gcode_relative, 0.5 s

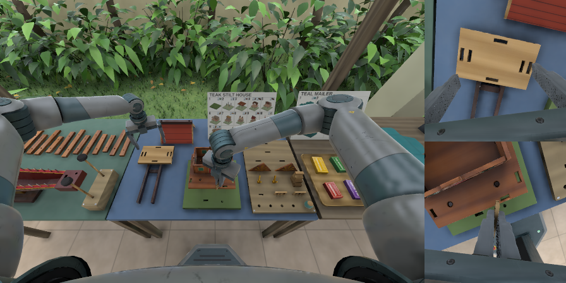R 420 -30 934, 0 0 -100, -53 -85 0, 5. L 660 331 901, 0 0 -100, 34 -94 0, 128. Base. Head 0 50. Camera 134 1 1550, 64 0 -77, 0 -100 0

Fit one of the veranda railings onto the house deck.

T1 G91 G1 X26.1 Y86.2 Z0.2 A-0.1 B-0.2 C21.0 S0.4
